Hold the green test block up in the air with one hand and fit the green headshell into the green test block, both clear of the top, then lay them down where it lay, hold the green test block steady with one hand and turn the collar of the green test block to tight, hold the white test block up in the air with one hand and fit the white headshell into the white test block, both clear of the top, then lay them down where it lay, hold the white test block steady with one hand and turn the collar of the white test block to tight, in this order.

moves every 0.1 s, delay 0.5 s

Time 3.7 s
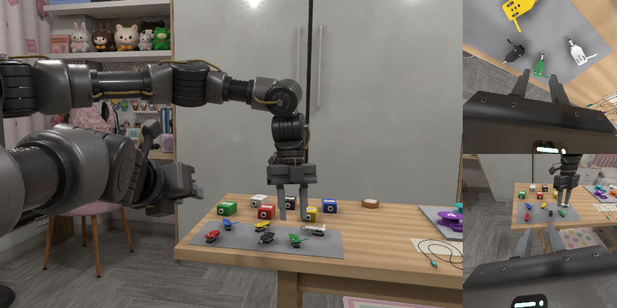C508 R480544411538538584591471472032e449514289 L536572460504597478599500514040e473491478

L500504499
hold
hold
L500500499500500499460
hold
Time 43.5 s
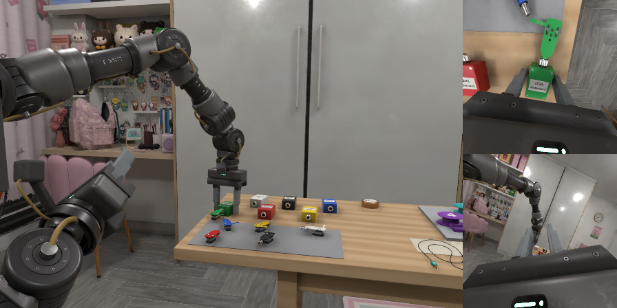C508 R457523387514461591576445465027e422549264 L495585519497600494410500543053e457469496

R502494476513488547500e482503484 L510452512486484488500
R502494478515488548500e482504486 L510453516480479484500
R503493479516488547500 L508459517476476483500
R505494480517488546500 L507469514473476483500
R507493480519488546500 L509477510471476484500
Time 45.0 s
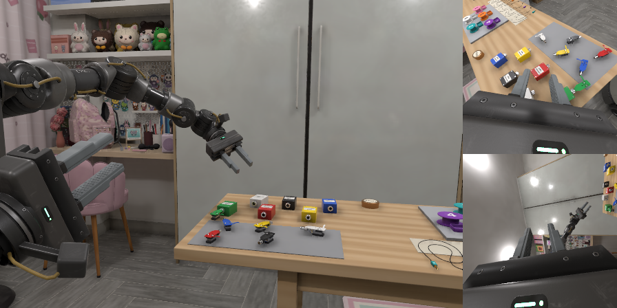C508 R463516360548461579509591540032e404552248 L511553522560554441421532448040e415489526

R526492501533486537500 L541514445498492519500
R529492502534487536500e515504519 L536517448504491522500
R533491504535487535500 L524518458513491524500
R536490505535488535500 L512519471520491525500
R539490505536488533500 L499516488523492523500
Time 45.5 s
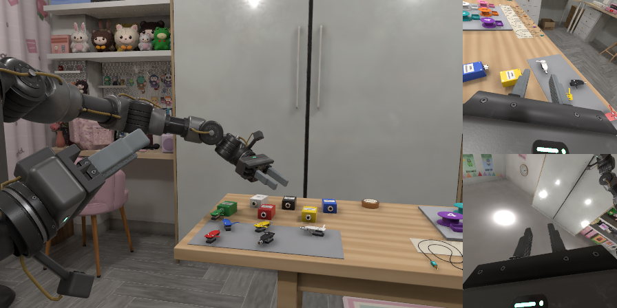C508 R472513357558461572443543570032e406553251 L536561497565540436430499428040e430515519

R540491505536489531500 L491511502523494518500
R543493504537490531500e518503532 L488506510520495513500
R545495502537491530500e517502533 L490502510515497509500
R547498500537492529500e515503535 L493501507509499505500
R547503499537493528500e513504536
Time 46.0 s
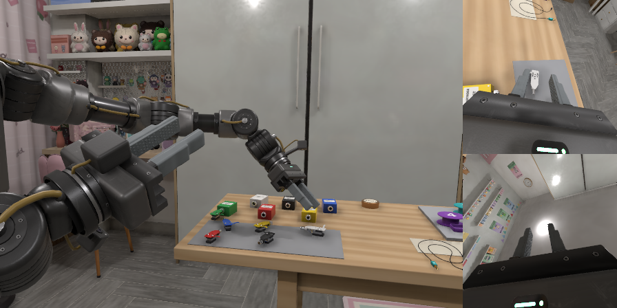C508 R488508358567460562426459553032e414555261 L551569474554569452446485417040e452515503

R543508498534495526500e510504533 L499501501501500501500
R537511497530496523500e508503529
R527511497523497518500
R519510497516498513500
R510507498509499508500
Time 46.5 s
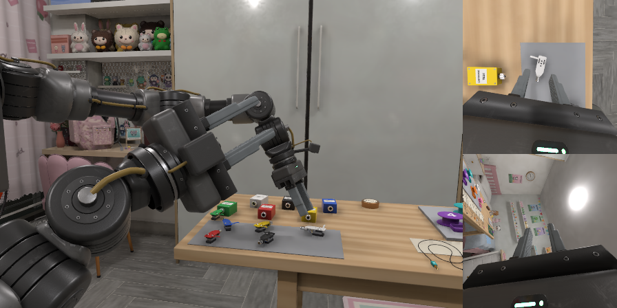C508 R510505359578462549459409496032e423557277 L547572477540590480454500411040e460509497

R504503499504500503500
hold
hold
R499499500
L502505498
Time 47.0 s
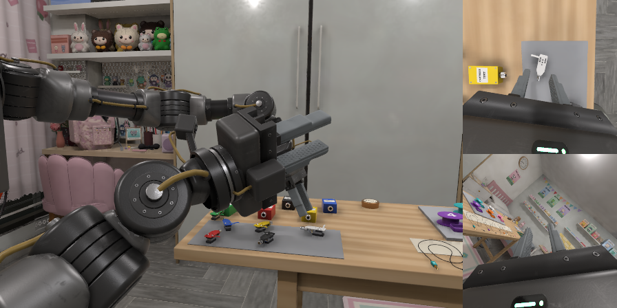C508 R527510358587471539493414450032e426559290 L547573477539590480454500411040e460509496

L506515495
L509522493499501500500
L510522494
L507517496
L505511497
L502506499
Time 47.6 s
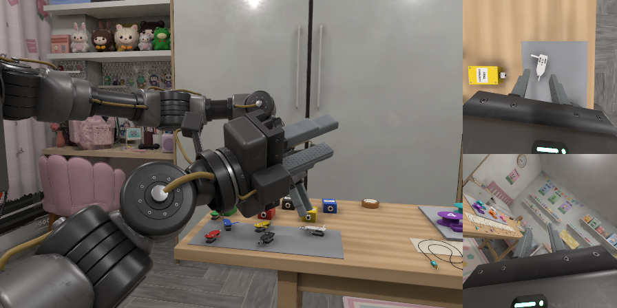C508 R528511358588472538496415447032e426559292 L547573477539590480454500411040e460509496

hold
R500500500 L500501500
hold
L500500500500500500460
hold
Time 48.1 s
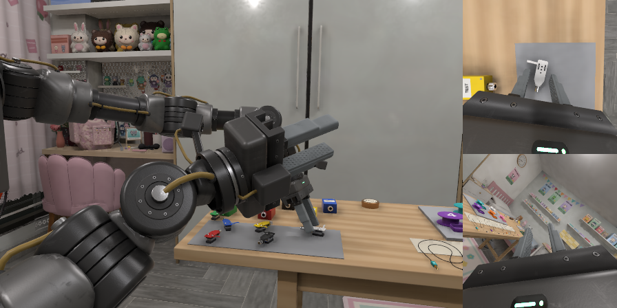C508 R528511358588472538496415447032e426559292 L551583474538590479453499412040e464513490

hold
hold
hold
hold
hold
hold
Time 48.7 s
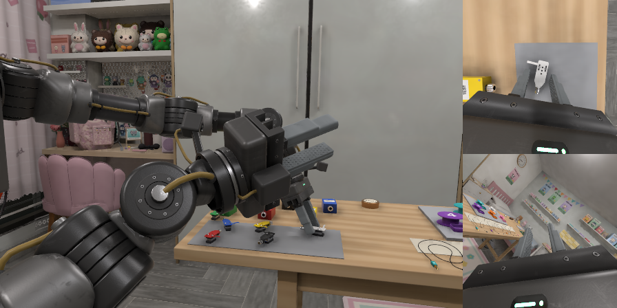C508 R528511358588472538496415447032e426559292 L552583474539590479453500412039e465513490

L500491499
L500482499500499500500
L498473496498497502500
L495469491494494505500
L490466479486487510500
L484465469478480517500e508479492
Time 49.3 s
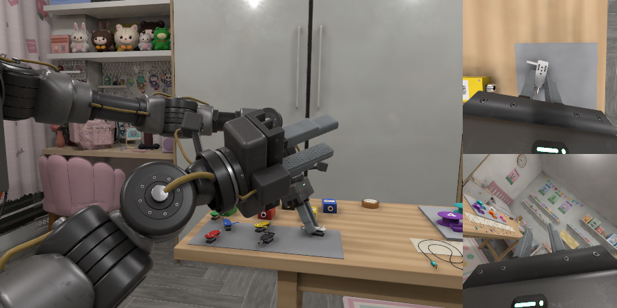C508 R528511358588472538496415447032e426559292 L552583474539590479453500412019e465513490

L480466464476475522500e509474490
L479466465477472525500e508473490
L478465466478471527500e507473492
L478465470480471528500e504474493
L479463471483470530500e503470493
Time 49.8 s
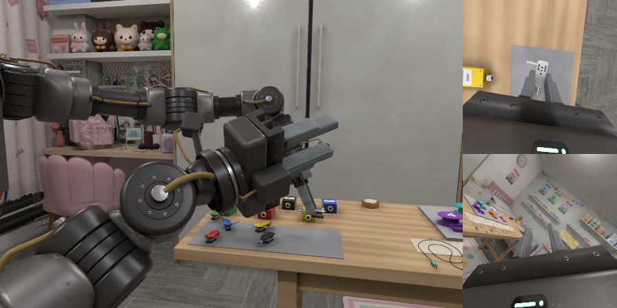C508 R528511358588472538496415447032e426559292 L549569468533590472467483407019e465507490

L480462471484470532500e502469495
L481461471486469533500e502472492
L482461473488469534500e501475493
L484462473490470534500e500477494
L486462473491470535500e500478493
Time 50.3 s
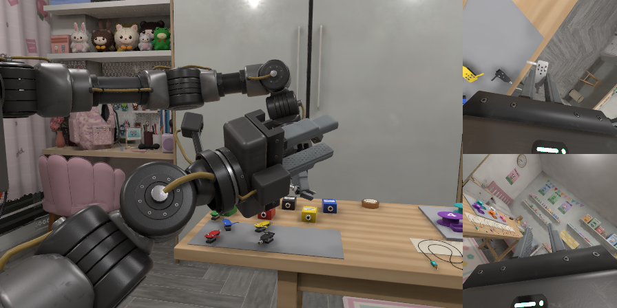C508 R528511358588472538496415447032e426559292 L539551452514585450528448419019e469494487

L488463473493470535500e501480491
L489465473495471536500e501482491
L491467471497471536500e501483491
L493469469498472536500e501484490
L495473467500472536500e502488489
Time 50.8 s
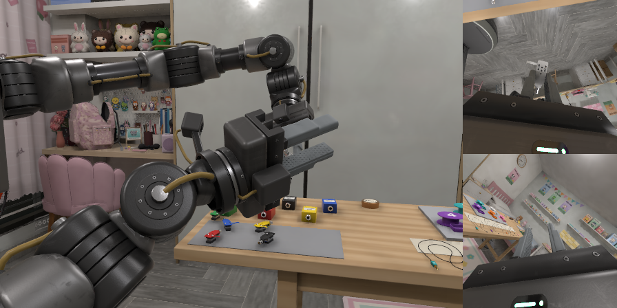C508 R528511358588472538496415447032e426559292 L530531438498576435588471463019e469481484

L498477463501473535500e503490488
L502481458502472534500e505493486
L505486453503473533500e507497483
L509491446503473530500e511504478
L514496440502474526500
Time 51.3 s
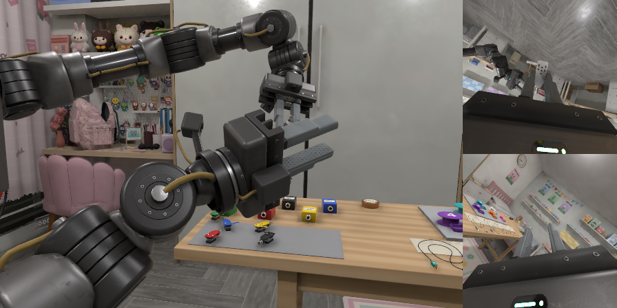C508 R528511358588472538496415447032e426559292 L525515423488567427594530513019e469471479

L518499435499475521500
L520501435496477517500
L521500440494480512500
L519498449493483508500
L515496461493486505500
